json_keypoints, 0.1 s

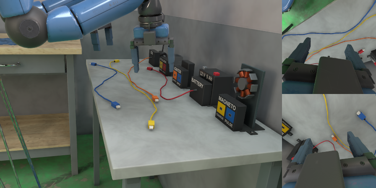R 490 -258 982, 15 1 -99, -74 66 -11, 94. L 516 169 982, 14 -3 -99, 82 56 10, 94. Base. Camera 46 -895 1162, 51 80 -33, 85 -52 4
{"right": {"points": [471.4, -259.7, 1100.4, 532.1, -296.3, 988.0, 447.8, -220.5, 975.7]}, "left": {"points": [499.4, 173.0, 1100.3, 563.4, 201.3, 987.3, 469.5, 137.6, 975.8]}, "base": [0.0, 0.0, 0.000]}

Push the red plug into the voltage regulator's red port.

{"right": {"points": [471.6, -259.7, 1100.1, 532.3, -296.3, 987.7, 448.0, -220.6, 975.3]}, "left": {"points": [499.6, 173.0, 1100.0, 563.6, 201.3, 987.0, 469.7, 137.6, 975.4]}}
